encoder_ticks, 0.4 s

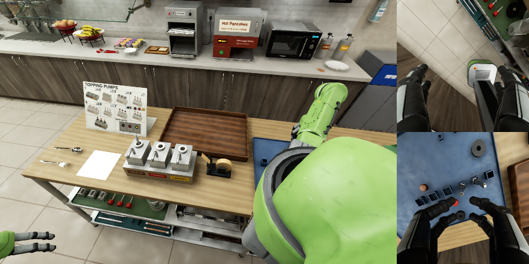R joints 71 40 31 37 126 140 30, 267 -748 203, 0 0 -100, 91 42 0, 25, tips 19 -21 147, 18 20 146, -18 20 146, -18 -20 146. L joints 17 -18 82 52 68 -157 141, 469 317 189, 0 0 -100, 0 -100 0, 126, tips 18 74 147, 18 -74 147, -18 -74 147, -18 74 147. Torso joints 832. Base. Head -35 45. Camera 99 -49 802, 58 -40 -71, -57 -82 0
2860,2509,2403,2469,3481,3642,2388,25,19,-21,147,18,20,146,-18,20,146,-18,-20,146,2245,1847,2981,2639,2823,258,3650,126,18,74,147,18,-74,147,-18,-74,147,-18,74,147,832,0,0,2048,1650,2559

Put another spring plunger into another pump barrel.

2864,2510,2357,2490,3522,3590,2421,25,19,-21,147,18,20,146,-18,20,146,-18,-20,146,2244,1847,2982,2639,2823,258,3650,126,18,74,147,18,-74,147,-18,-74,147,-18,74,147,832,0,0,2048,1650,2559
